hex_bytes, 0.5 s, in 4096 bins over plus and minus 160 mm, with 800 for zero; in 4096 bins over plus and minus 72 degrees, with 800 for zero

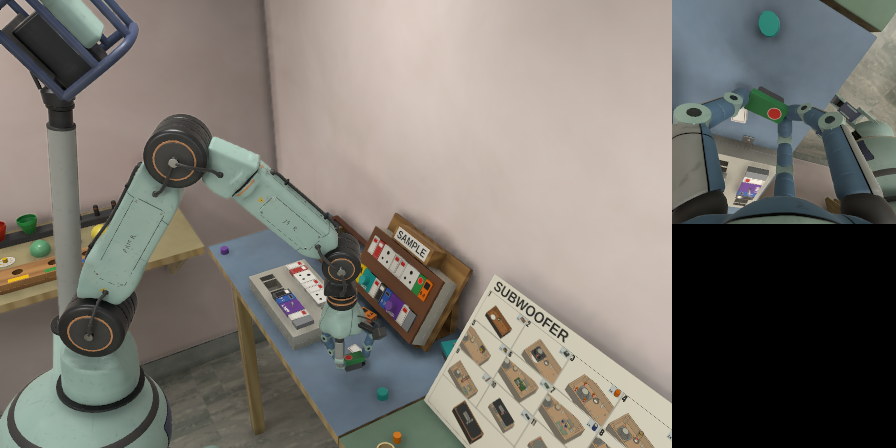R -6 868 914, 0 100 0, -93 0 -37, 30, tips 0 -50 147, 8 6 146, -8 6 146. Base. Camera 1735, -1 51 86, 100 2 0

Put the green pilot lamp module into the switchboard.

5476F86CA80A7FB258E3C800800800800800800800800800800800800
